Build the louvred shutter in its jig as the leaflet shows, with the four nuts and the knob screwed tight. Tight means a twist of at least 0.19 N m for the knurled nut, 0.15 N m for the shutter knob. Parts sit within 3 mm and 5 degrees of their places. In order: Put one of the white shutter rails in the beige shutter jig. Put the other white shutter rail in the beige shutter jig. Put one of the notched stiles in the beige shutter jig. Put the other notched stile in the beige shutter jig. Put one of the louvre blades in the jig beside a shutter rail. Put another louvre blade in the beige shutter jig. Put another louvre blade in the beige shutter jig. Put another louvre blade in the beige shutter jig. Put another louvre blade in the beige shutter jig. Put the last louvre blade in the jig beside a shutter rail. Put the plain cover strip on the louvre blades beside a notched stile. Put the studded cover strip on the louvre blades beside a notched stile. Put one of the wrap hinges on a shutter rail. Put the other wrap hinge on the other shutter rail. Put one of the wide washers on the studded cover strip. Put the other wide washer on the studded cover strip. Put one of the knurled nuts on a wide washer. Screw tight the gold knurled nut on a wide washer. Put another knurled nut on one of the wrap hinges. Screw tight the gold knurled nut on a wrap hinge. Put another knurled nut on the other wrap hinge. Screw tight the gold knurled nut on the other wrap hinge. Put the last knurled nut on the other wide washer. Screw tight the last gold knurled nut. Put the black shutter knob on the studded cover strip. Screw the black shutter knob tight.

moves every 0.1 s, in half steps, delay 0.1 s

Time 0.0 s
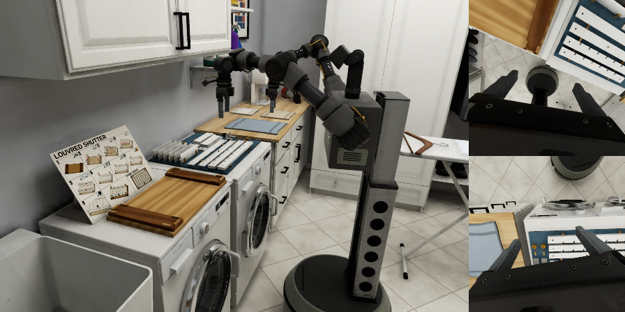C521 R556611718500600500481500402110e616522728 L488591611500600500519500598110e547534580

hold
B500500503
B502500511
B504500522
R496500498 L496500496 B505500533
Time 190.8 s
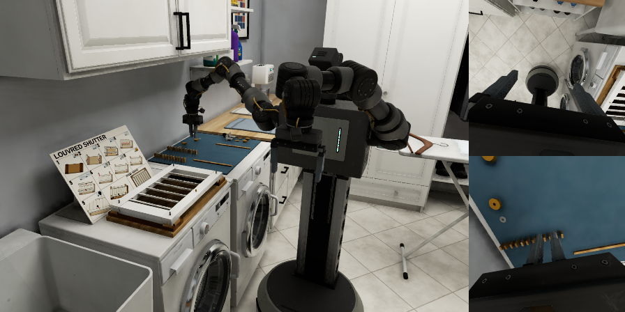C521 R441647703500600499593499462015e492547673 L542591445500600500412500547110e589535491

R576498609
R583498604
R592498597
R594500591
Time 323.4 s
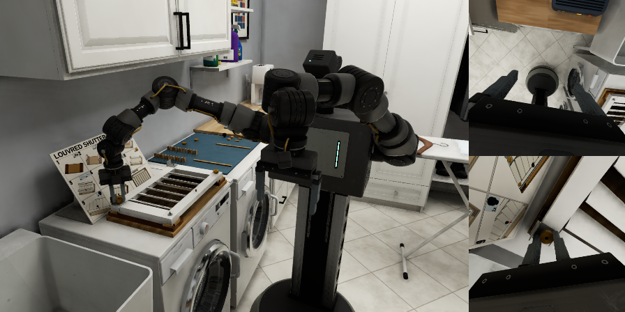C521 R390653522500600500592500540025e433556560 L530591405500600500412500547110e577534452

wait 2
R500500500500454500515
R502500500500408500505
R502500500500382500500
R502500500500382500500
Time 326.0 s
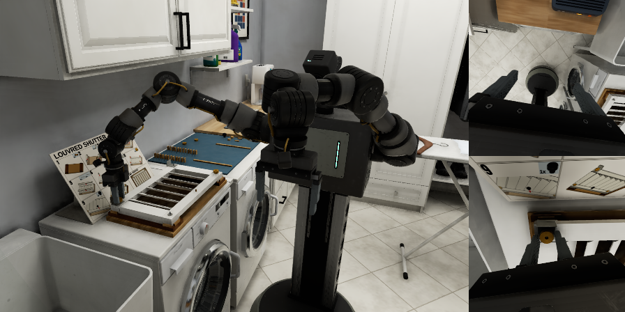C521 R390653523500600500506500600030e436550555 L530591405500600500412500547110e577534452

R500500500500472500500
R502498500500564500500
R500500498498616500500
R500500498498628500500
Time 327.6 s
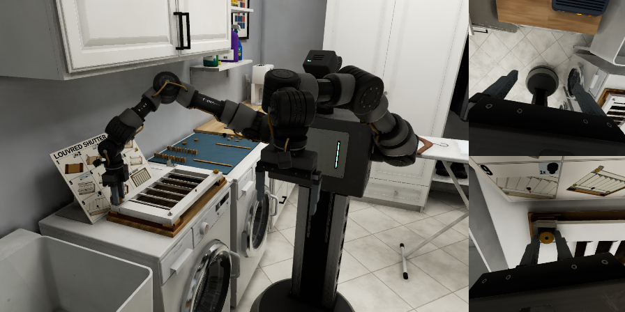C521 R390653523500600500506500600030e436551556 L530591405500600500412500547110e577534452

R500498500500468500500
R500500500500558500500
R500500498500608500500
R500500498500618502500
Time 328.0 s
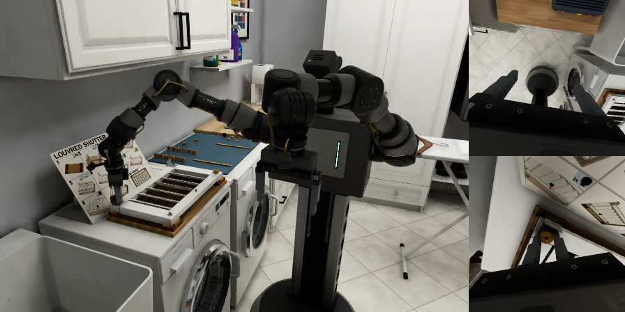C521 R390653523500600501480500598025e437549554 L530591405500600500412500547110e577534452

R500500498500620502492
R498500498500618500500
R498500498498618500500
R498500498498610500500
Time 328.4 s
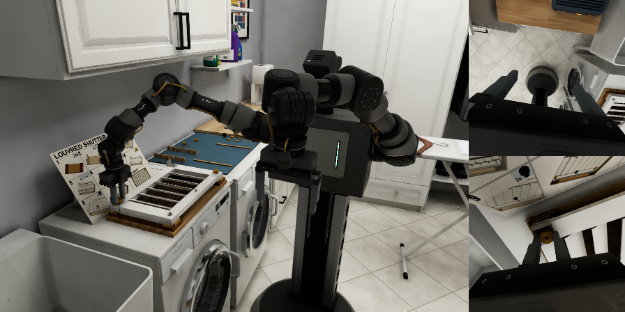C521 R390653523500600501559499581024e435554558 L530591405500600500412500547110e577534452

R498500498498570500500
R500500500500530500500
hold
R500500500
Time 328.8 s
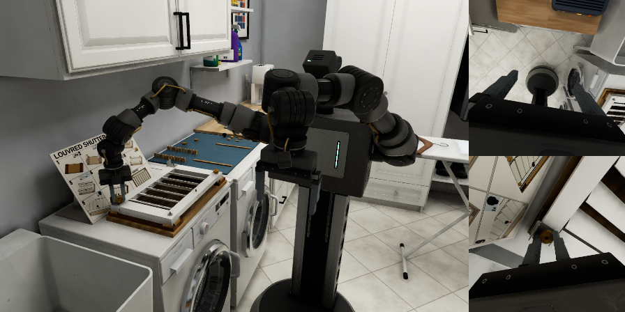C521 R390653522500600500592500540024e433557560 L530591405500600500412500547110e577534452

hold
hold
hold
R498500500
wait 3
R500502500500454500515
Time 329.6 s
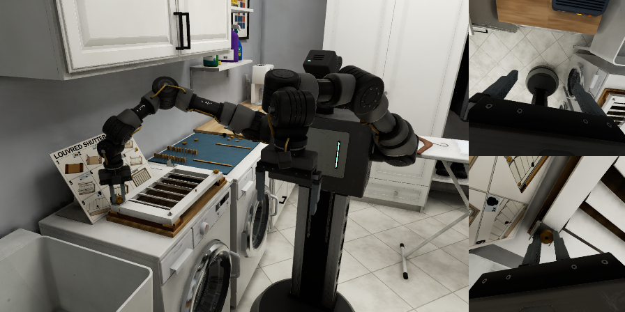C521 R390653522500600500592500540024e433557560 L530591405500600500412500547110e577534452

R500502500500408500506
R500502500500382500500
R500502502500382502500
R502500502500382502500
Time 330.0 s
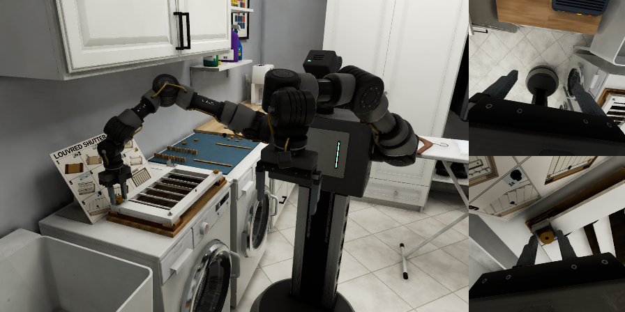C521 R390654523500600500551500586032e435554558 L530591405500600500412500547110e577534452

R502496502500384500500e515472478
R502498502500382500500
R500498502500398500487
R500500500500478500500
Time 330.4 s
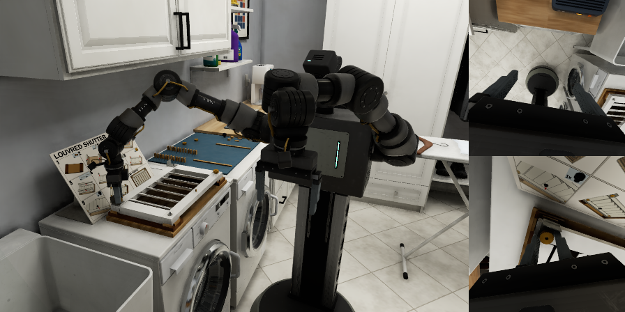C521 R390653523500600500472500596025e437549554 L530591405500600500412500547110e577534452

R500500498500568500500
R500500498500618500500
R500500498498628500493
R500500498500626500504
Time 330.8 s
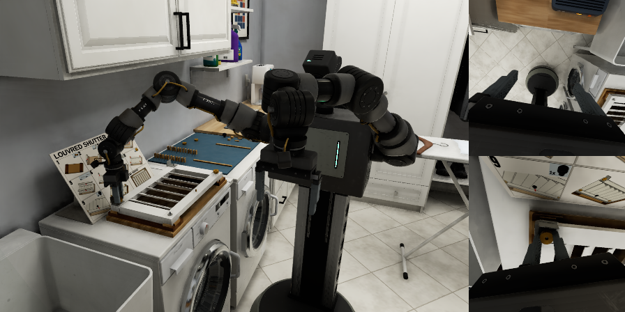C521 R390653523500600500516500599023e436550555 L530591405500600500412500547110e577534452

R498500496500626500500
R498500498500628500500
R498500498500612500514
R500500500500528500507
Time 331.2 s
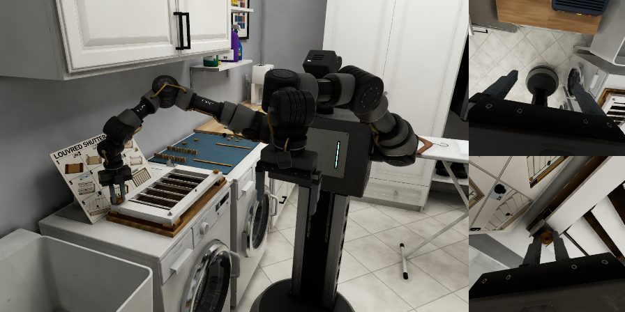C521 R389653522500600500587500550030e434555559 L530591405500600500412500547110e577534452

R502500500500436500500
R504498500500384500500
R504498500500372500500
R502498502500372500500
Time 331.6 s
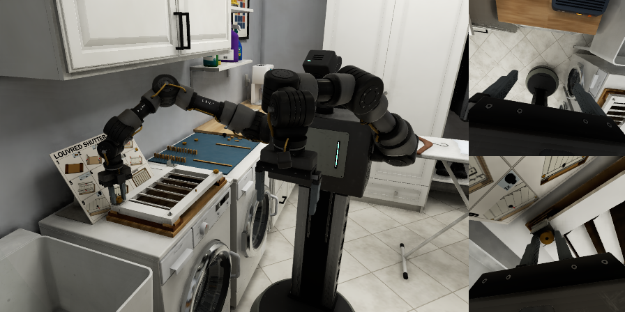C521 R390654522500600500558499581030e434554558 L530591405500600500412500547110e577534452

R500498502498374500500
R500500504498374500500
R502500504500390500487
R502500500500472500500
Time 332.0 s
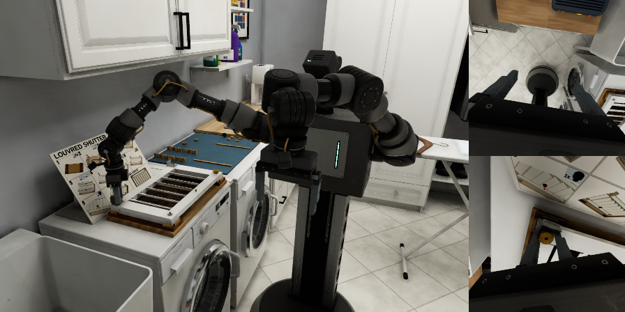C521 R390654523500600500473500596030e437550554 L530591405500600500412500547110e577534452

R500500498500564500500
R500500498500616500500
R500500498500628500500
R498500498500630500492
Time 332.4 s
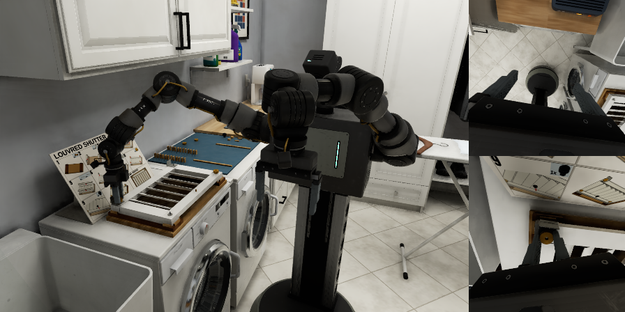C521 R390653523500600500514500599025e436550555 L530591405500600500412500547110e577534452

R498500498500630500500
R498500498500626500500
R498500498500610500515
R498500498500528500506
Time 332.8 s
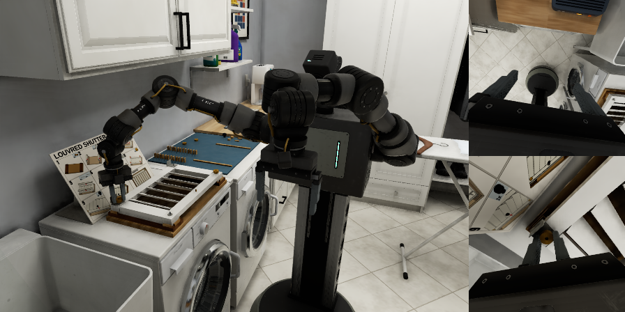C521 R390654523500600500586500550025e434556560 L530591405500600500412500547110e577534452

R500500500500436500500
R502500500500384500500
R504498500500374500500
R502498502500374500500
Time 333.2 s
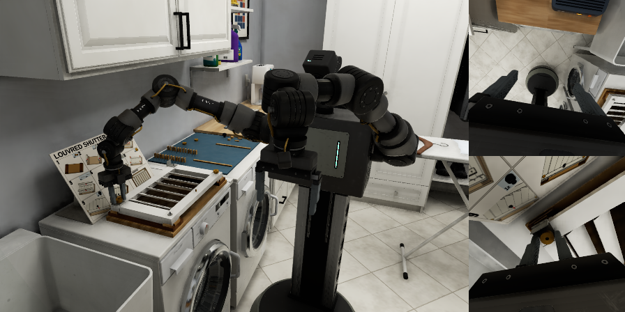C521 R390654522500600500558500581031e434554558 L530591405500600500412500547110e577534452

R502498504500374500500
R502500504500372500500
R500500502498388500487
R500498500498470500500
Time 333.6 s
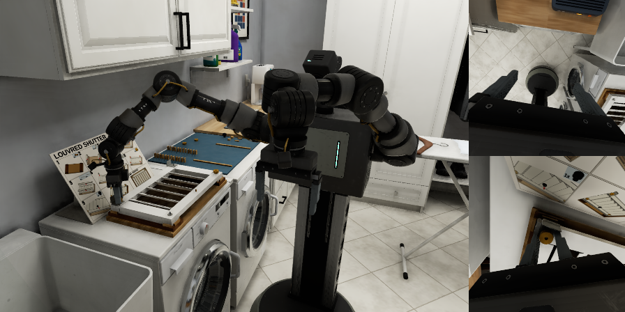C521 R390654523500600501473500596031e437550554 L530591405500600500412500547110e577534452

R500500498500558500500
R500500498500608500500
R500500498500616500500
R500500498500618500500
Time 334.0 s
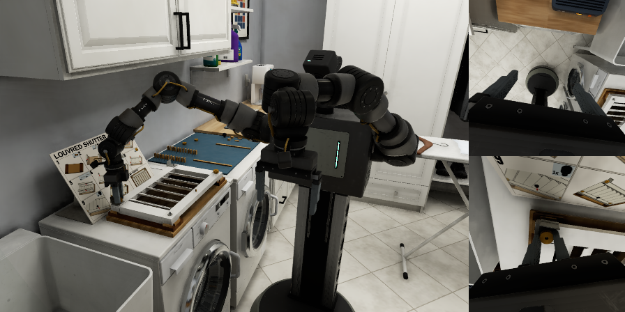C521 R390653523500600500510500599025e436551556 L530591405500600500412500547110e577534452

R498500498500620500500
R498500498500618500490
R498500498500610500500
R498500498500570500500
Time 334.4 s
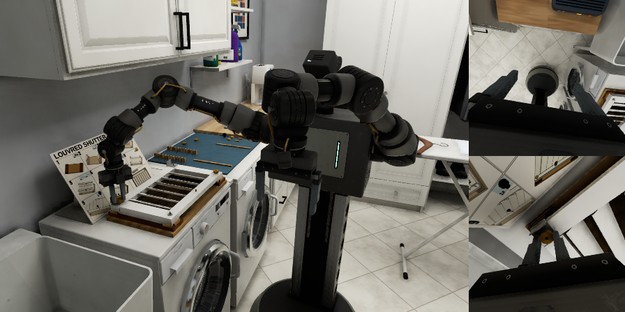C521 R390653522500600500581500559025e434555560 L530591405500600500412500547110e577534452

R498500500500528500500
hold
hold
hold
R498500502500460500514
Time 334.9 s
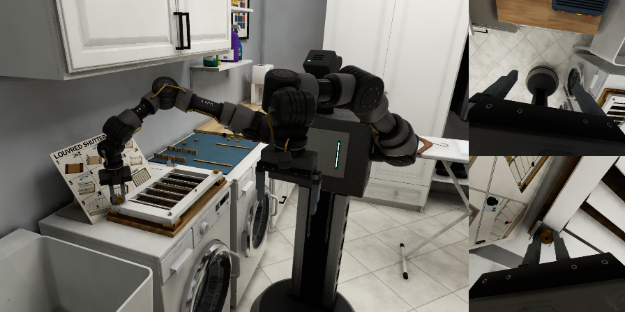C521 R389653522500600500592500540025e433557561 L530591405500600500412500547110e577534452

R498500504500420500505
R498500504500398500500
R500500502500398500500
R500498500500398500500
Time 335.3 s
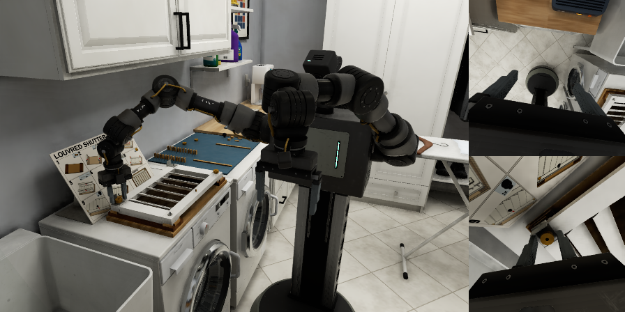C521 R389654523500600500566500575039e434555559 L530591405500600500412500547110e577534452

R502498500500398500500
R502498498500398500500
R500500500500414502483
R500500500500488500500
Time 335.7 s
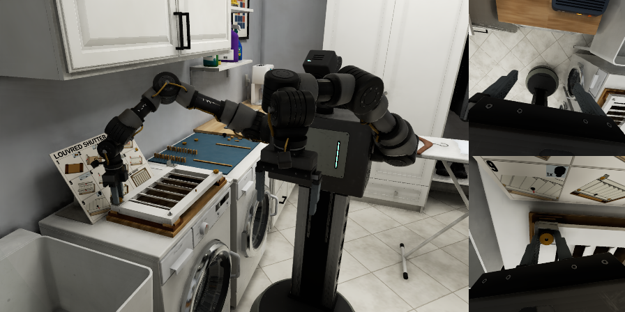C521 R389653523500600500499500600030e436551555 L530591405500600500412500547110e577534452

R500500502500570500500
R500500500500618500500
R500500500500628500500
R500500500500626500500
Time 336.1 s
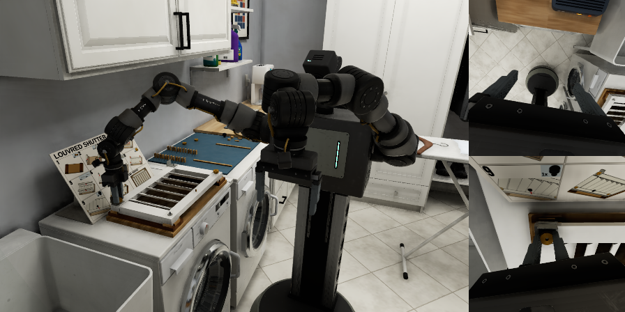C521 R389653523500600500527500596023e435552557 L530591405500600500412500547110e577534452

R500500500500610500515
R500500500500528500507
R500500500500436500500
R500500500500384500500
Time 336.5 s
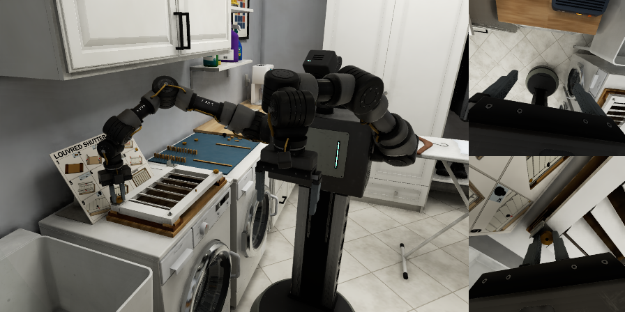C521 R389653523500600500579500561026e434556560 L530591405500600500412500547110e577534452

R500500498500374500500
R500500498500372500500
R500498500500390500483
R502498500498472500500
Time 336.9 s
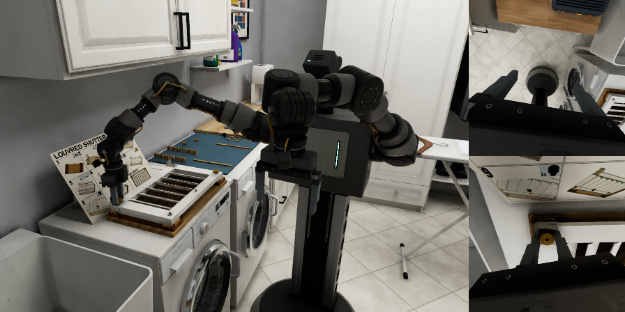C521 R389654523500600500506499600030e436551555 L530591405500600500412500547110e577534452

R502498502500564500500
R500498500500616500500
R500498500500628500500
R500498500500628502500
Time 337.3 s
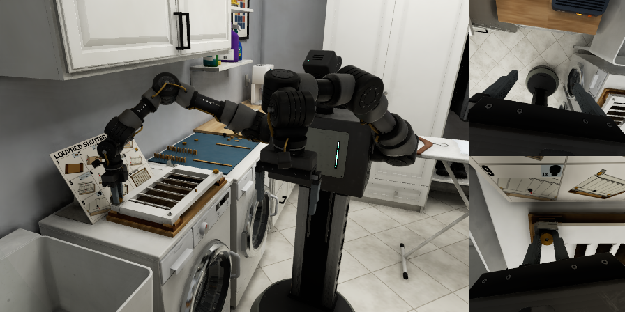C521 R389654523500600500526500597023e435552557 L530591405500600500412500547110e577534452

R500498500500612500515
R500498500500534500507
R500498500500448500500
R500500500500400500500
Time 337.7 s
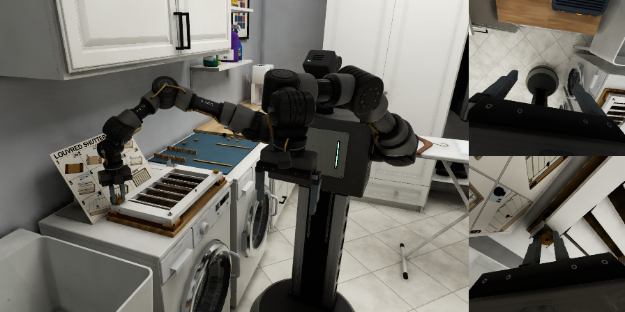C521 R389654523500600500580500560030e434556560 L530591405500600500412500547110e577534452

R502500500500388500500
R502500500500388500500e513474477
R502498500500404500483
R500498500500478500500
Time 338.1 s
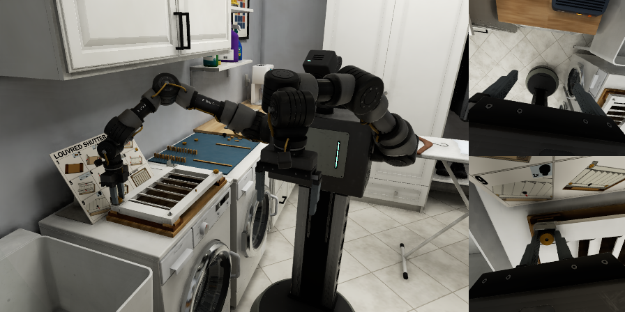C521 R389654523500600500518500598030e436552556 L530591405500600500412500547110e577534452

R500498500500558500500
R500498500500602500500
R500498500500604500500
R500498500500568502500
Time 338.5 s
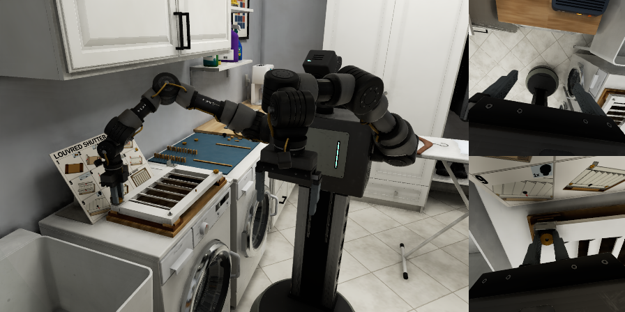C521 R389654523500600500536500593023e435553557 L530591405500600500412500547110e577534452

R500498500500528502500
hold
hold
hold
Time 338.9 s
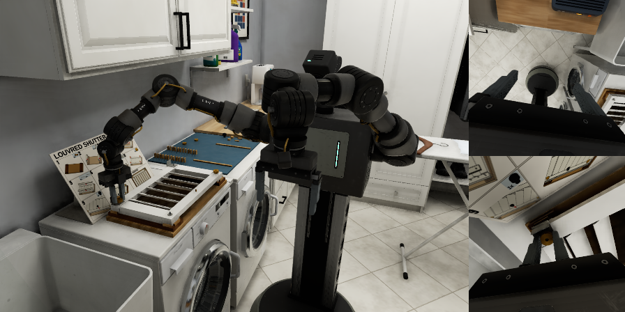C521 R389654523500600500562500578023e434554558 L530591405500600500412500547110e577534452

hold
hold
R500496500
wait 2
R500496500500528500500
R500496500500554500500
R500496500500544500500
hold
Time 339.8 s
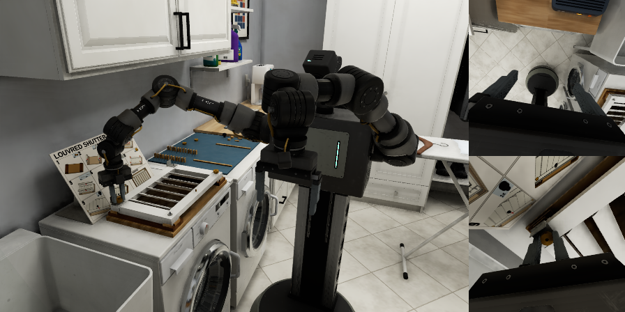C521 R389654523500600500578500562023e434555559 L530591405500600500412500547110e577534452

hold
hold
R500496500500456500514
R500496500500412500507
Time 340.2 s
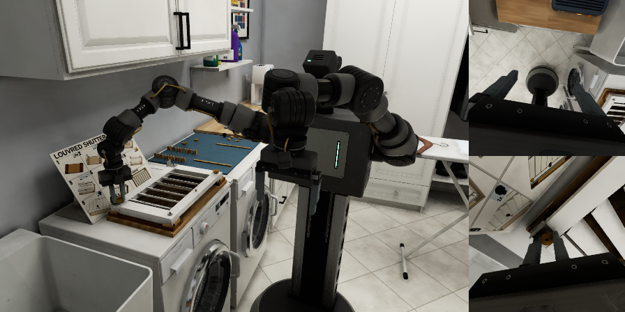C521 R389654523500600500579500562023e434555559 L530591405500600500412500547110e577534452

R500496500500388500500
R500498500500384500500
R500500500500384500500
R500500500500400500483
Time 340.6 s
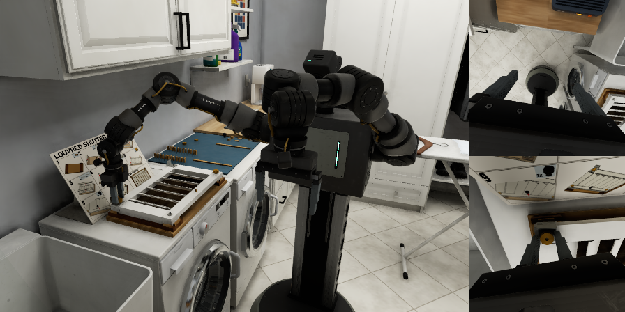C521 R389653523500600500513500599030e436552556 L530591405500600500412500547110e577534452

R502500500500466500500
R502500500500540500500
R502500500500580500500
R502500500500590500500
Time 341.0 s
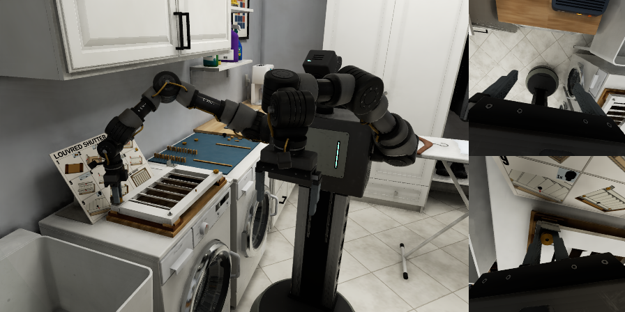C521 R389653523500600500503500600023e436550555 L530591405500600500412500547110e577534452

R502500500498590500500
R502500500500584500500
R502500498500556500500
hold
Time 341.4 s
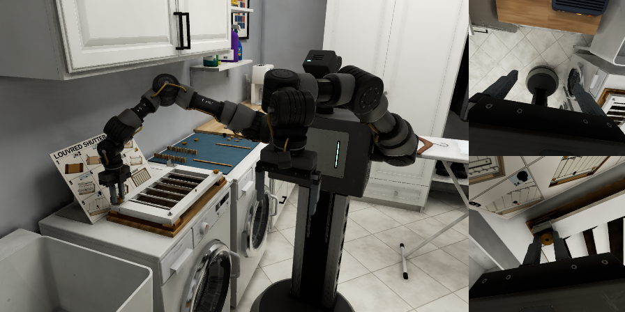C521 R389653523500600500558500581023e435553558 L530591405500600500412500547110e577534452

hold
hold
R500500498498528500500
R500500498498554500500
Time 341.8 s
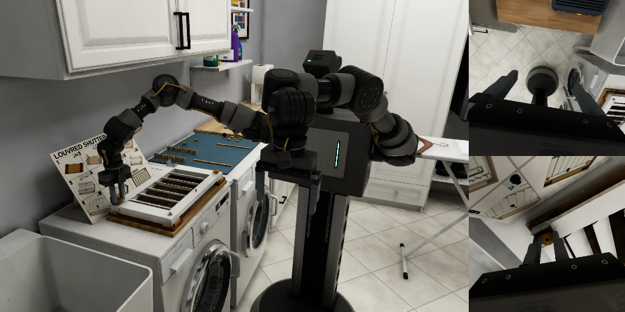C521 R389653523500600500563500578023e435554558 L530591405500600500412500547110e577534452

R500500498500544500500
R500500498500518500500
hold
hold
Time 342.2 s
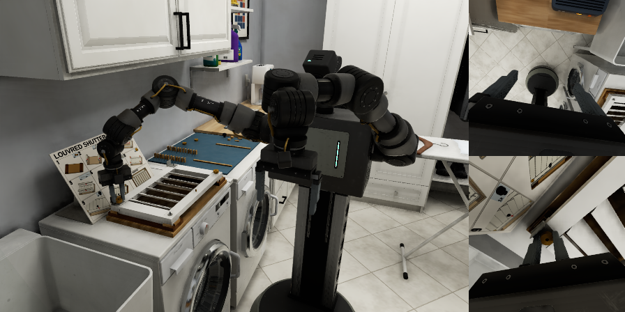C521 R389653523500600500580500559023e434556559 L530591405500600500412500547110e577534452

R500500498500454500514
R500500498500410500507
R502500500500386500500
R502500500500386500500
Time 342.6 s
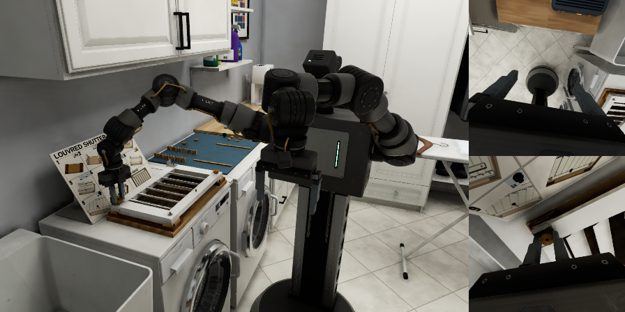C521 R389653523500600500551500586023e435554558 L530591405500600500412500547110e577534452

R502500500500386500500
R502500500500398500490
R502500502500466500500
R502500502500540500500
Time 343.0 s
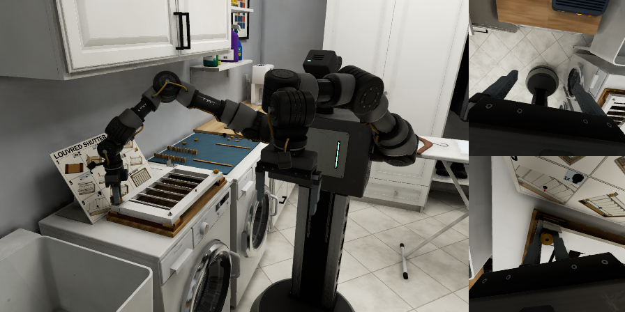C521 R389653523500600500480500598023e437550554 L530591405500600500412500547110e577534452

R502500502500582500500
R502500500500590500500
R502500500500590500500
R502500500500584500500
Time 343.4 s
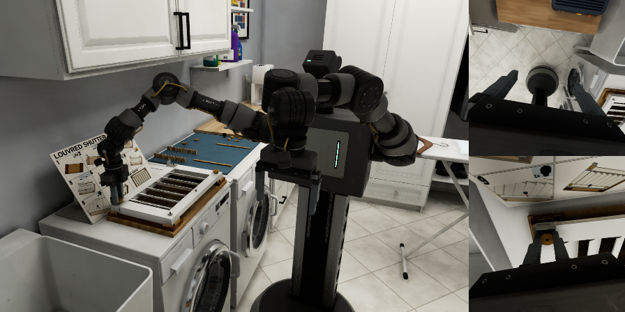C521 R389653523500600500534500594023e435552557 L530591405500600500412500547110e577534452

R500500500500556500500
hold
hold
hold
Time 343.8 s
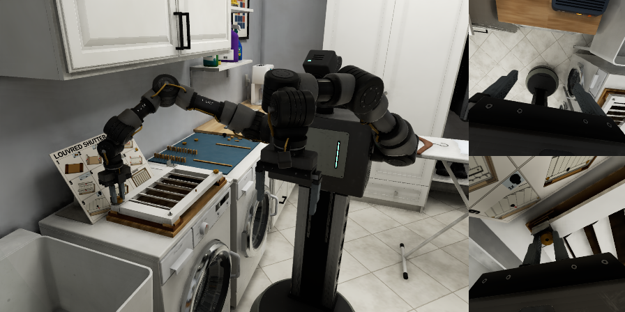C521 R389653523500600500562500578023e434554559 L530591405500600500412500547110e577534452

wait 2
R500500498500528500500
R500500498500554500500
R500500500500544500500
hold
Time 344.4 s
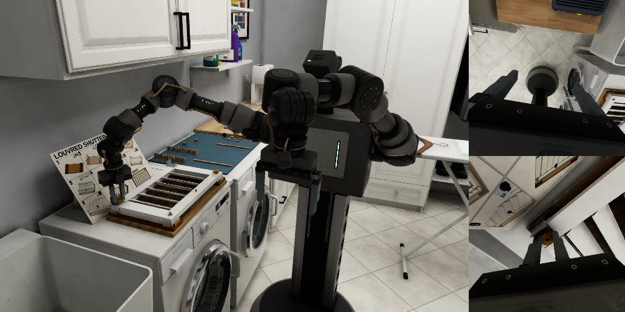C521 R389653523500600500578500562023e434555559 L530591405500600500412500547110e577534452

hold
hold
R500500500500456500515
R500500500500412500507
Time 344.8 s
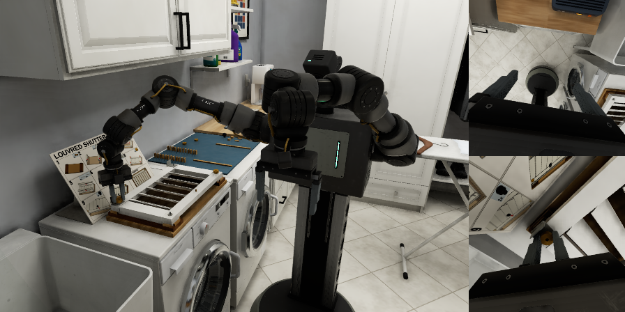C521 R389653523500600500579500561023e434556560 L530591405500600500412500547110e577534452

R500500500500386500500
R502500500500386500500
R500498498500386500500
R500498500500400500483
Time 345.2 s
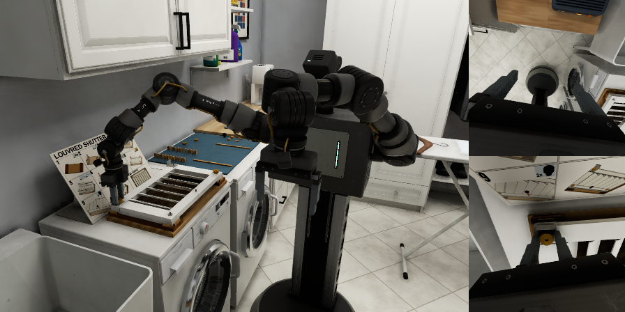C521 R389654523500600500513500599030e435552556 L530591405500600500412500547110e577534452

R502498500500466500500
R502500502500538500500
R502500500500580500500
R502500500500590500500
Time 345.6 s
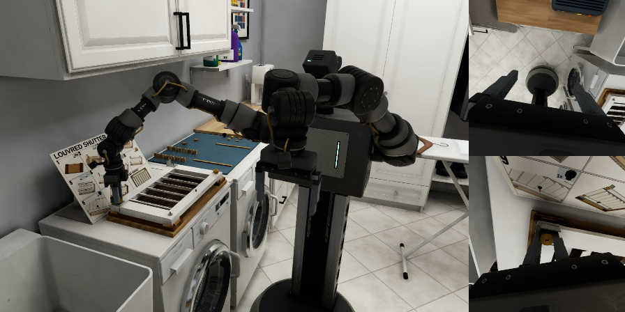C521 R389653523500600500502500600023e436550555 L530591405500600500412500547110e577534452

R500498500498592500500
R500498500500586500500
R500498500500554500500
R500498498500522500500
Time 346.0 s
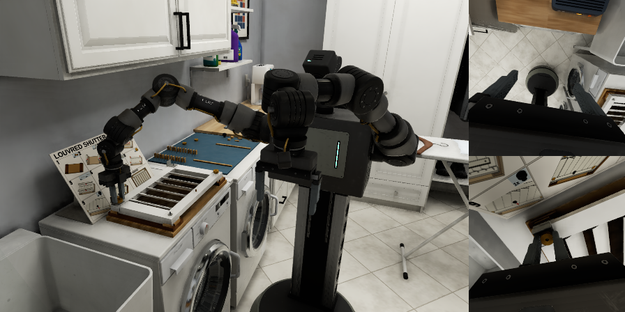C521 R389653523500600500559500581023e435554558 L530591405500600500412500547110e577534452

hold
hold
R500498500500528500500
R500498500500554500500
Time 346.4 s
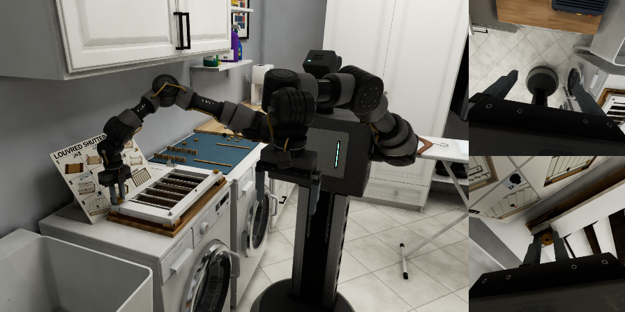C521 R389653523500600500563500578023e434554559 L530591405500600500412500547110e577534452

R500498500500544500500
R500498498500518500500
hold
hold
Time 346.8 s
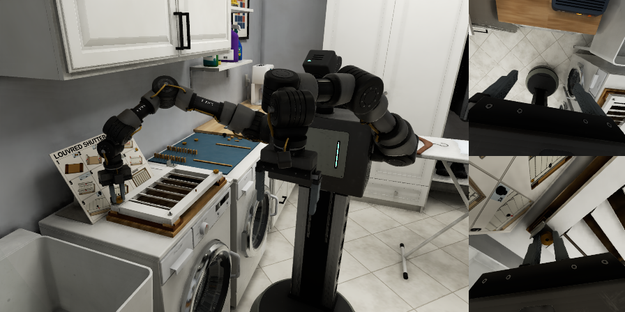C521 R389653523500600500580500560023e434556560 L530591405500600500412500547110e577534452

R500498498500456500515
R500498498500412500507
R500498498500388500500
R500500500500386500500
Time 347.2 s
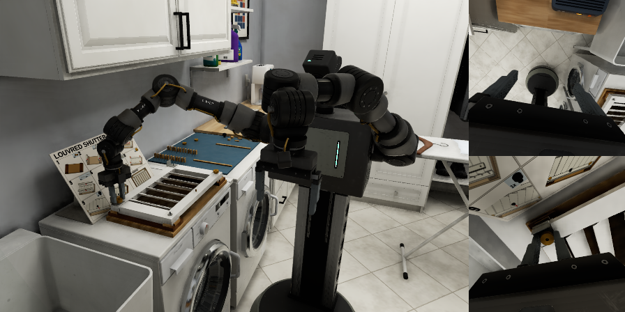C521 R389653523500600500551500586030e434554558 L530591405500600500412500547110e577534452

R502500500500386500500
R502500502500400500483
R502498502500466500500
R500498502500540500500
